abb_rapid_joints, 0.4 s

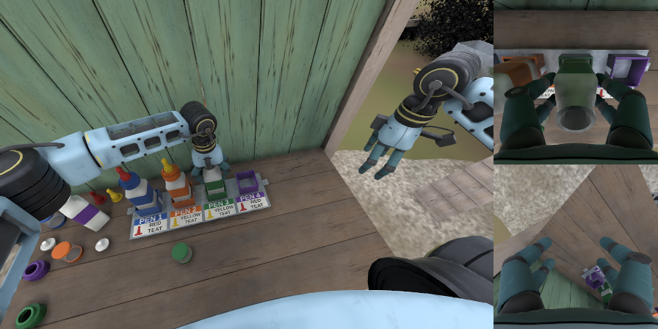R joints -33 78 48 123 -90 107 69, 342 -411 240, 0 1 -100, -73 68 0, 67, tips 19 -42 131, 19 42 131, -19 42 131, -19 -42 131. L joints 84 14 -95 80 -95 82 -23, 486 7 119, 1 0 -100, 0 -100 0, 49, tips 18 33 130, 19 -33 131, -19 -33 130, -19 33 130. Torso joints 702. Base. Camera 122 -20 615, 60 -14 -79, -24 -97 0
T_ROB_R: MoveAbsJ [-32.8,78.3,47.8,123.1,-90.4,107.1,68.6], vmax, fine, tool0;
T_ROB_R: g_MoveTo 67.4;
T_ROB_R: Set_thumb [18.6,-41.8,131.0];
T_ROB_R: Set_index [18.6,41.8,131.1];
T_ROB_R: Set_middle [-18.6,41.8,131.1];
T_ROB_R: Set_ring [-18.6,-41.9,131.0];
T_ROB_L: MoveAbsJ [84.4,13.9,-95.3,80.3,-94.7,82.3,-23.2], vmax, fine, tool0;
T_ROB_L: g_MoveTo 49.3;
T_ROB_L: Set_thumb [18.4,32.5,130.0];
T_ROB_L: Set_index [18.6,-33.0,130.8];
T_ROB_L: Set_middle [-18.6,-32.6,130.4];
T_ROB_L: Set_ring [-18.6,32.8,130.5];
Set_torso [702.0];
Set_base [0.0,0.0,0.0];

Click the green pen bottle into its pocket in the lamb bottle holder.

T_ROB_R: MoveAbsJ [-32.7,79.1,47.6,122.5,-90.0,106.8,68.7], vmax, fine, tool0;
T_ROB_R: g_MoveTo 68.1;
T_ROB_R: Set_thumb [18.6,-42.5,131.1];
T_ROB_R: Set_index [18.6,42.2,131.1];
T_ROB_R: Set_middle [-18.6,42.2,131.1];
T_ROB_R: Set_ring [-18.6,-42.2,131.0];
T_ROB_L: MoveAbsJ [83.9,13.9,-95.7,80.0,-94.8,82.0,-23.4], vmax, fine, tool0;
T_ROB_L: g_MoveTo 34.7;
T_ROB_L: Set_thumb [18.4,10.1,123.9];
T_ROB_L: Set_index [18.6,2.7,118.3];
T_ROB_L: Set_middle [-18.6,2.0,118.2];
T_ROB_L: Set_ring [-18.6,-1.6,118.0];
Set_torso [700.2];
Set_base [-0.3,0.1,0.0];
